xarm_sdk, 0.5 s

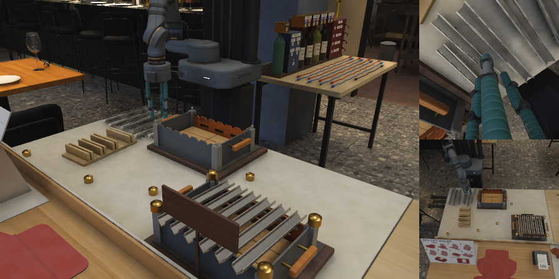R 369 53 63, 0 0 -100, 2 -100 0, 45. Base. Camera 1200 1071 544, -67 -61 -41, -67 74 0
arm.set_servo_cartesian([369.5, 52.7, 63.4, -179.9, -0.1, 1.1])
arm.set_gripper_position(301)
base.move(0.0, 0.0, 0.0)

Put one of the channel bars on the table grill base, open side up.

arm.set_servo_cartesian([369.4, 52.6, 51.6, -180.2, -0.4, 0.9])
base.move(0.0, 0.1, 0.0)
